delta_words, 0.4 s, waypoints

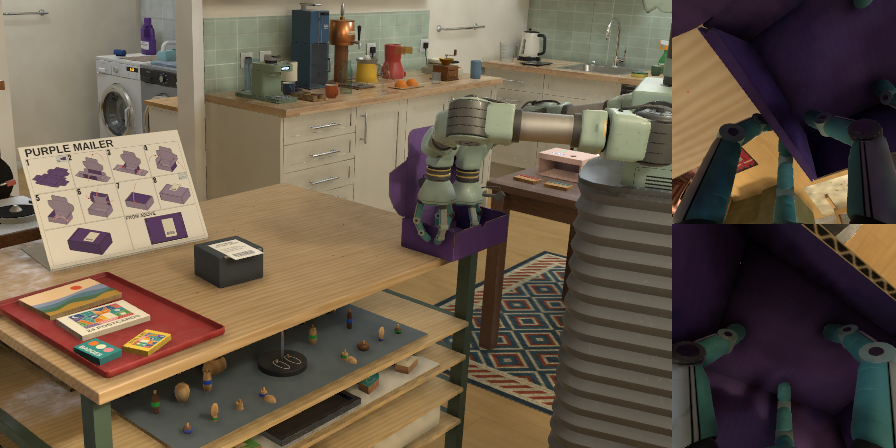R 355 680 2089, -1 100 -1, -69 -1 -73, 98, tips 0 -56 146, 49 29 147, -49 29 146. L 262 643 1955, 0 100 0, 68 0 73, 29, tips 0 35 145, 15 -6 147, -15 -6 147. Base. Camera 1587, 1 30 95, 100 -3 0

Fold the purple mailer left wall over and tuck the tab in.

R right 2 down 15 away 1 tipaway 1 open 4t500503500i503502501m495502500 L left 11 up 62 near 17 tipaway 1 ccw 15 open 80t500535502i535477499m465478499 B500500500
